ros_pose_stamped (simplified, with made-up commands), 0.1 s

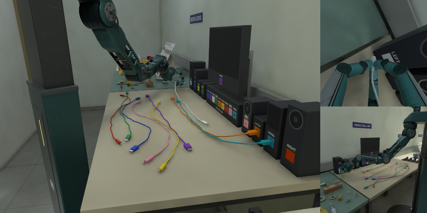R 710 239 897, 79 -21 -57, -2 -95 31, 4, tips 0 -12 152, 8 4 151, -9 5 152. Base. Camera -306 -849 1210, 58 75 -30, 79 -62 -3
pose: {position: {x: 0.7101, y: 0.2386, z: 0.8974}, orientation: {x: 0.884, y: 0.059, z: 0.440, w: 0.146}}
gripper: {position: 0.0042}
thumb: {thumb_x: 0.0000, thumb_y: -0.0116, thumb_z: 0.1517}
index: {index_x: 0.0076, index_y: 0.0044, index_z: 0.1513}
middle: {middle_x: -0.0094, middle_y: 0.0054, middle_z: 0.1517}
base: {forward: 0.0000, left: 0.0000, turn_left: 0.000}

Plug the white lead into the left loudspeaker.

pose: {position: {x: 0.7080, y: 0.2372, z: 0.8996}, orientation: {x: 0.875, y: 0.016, z: 0.456, w: 0.159}}
gripper: {position: 0.0016}
thumb: {thumb_x: 0.0000, thumb_y: 0.0032, thumb_z: 0.1437}
index: {index_x: -0.0112, index_y: -0.0065, index_z: 0.1384}
middle: {middle_x: 0.0096, middle_y: -0.0056, middle_z: 0.1387}
